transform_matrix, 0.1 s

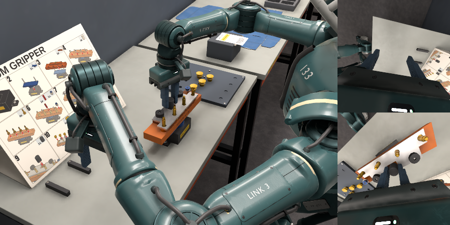R 469 0 102, 0 0 -100, 36 93 0, 24. L 435 362 171, 1 1 -100, 100 -2 1, 76. Base. Camera 76 758 699, 37 -71 -60, -89 -46 0
right matrix: -0.935 0.355 -0.005 0.469 0.355 0.935 -0.001 0.000 0.004 -0.002 -1.000 0.102; gripper: 0.024
left matrix: 0.020 1.000 0.011 0.435 1.000 -0.020 0.015 0.362 0.015 0.011 -1.000 0.171; gripper: 0.076
base: 0.000 0.000 0.000

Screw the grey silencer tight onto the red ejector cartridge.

right matrix: -0.854 0.519 -0.005 0.470 0.519 0.855 0.000 -0.001 0.004 -0.002 -1.000 0.102; gripper: 0.000
